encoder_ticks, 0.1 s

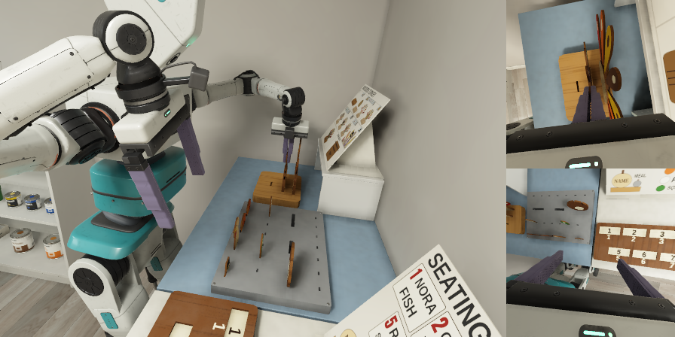R joints 133 83 -92 125 -57 102 -129, 314 -294 280, 17 25 -95, 3 -97 -25, 128. L joints 106 58 -102 109 -92 103 -38, 428 359 129, -2 31 -95, 100 6 0, 4. Torso joints 381. Base. Camera 529 -724 531, -19 90 -39, 97 24 7
3565,2991,1002,3470,1396,3204,577,128,3258,2711,884,3285,999,3224,1611,4,381,0,0,2048

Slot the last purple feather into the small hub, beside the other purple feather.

3565,2991,1002,3470,1396,3204,577,128,3257,2712,884,3285,999,3222,1611,18,381,0,0,2048
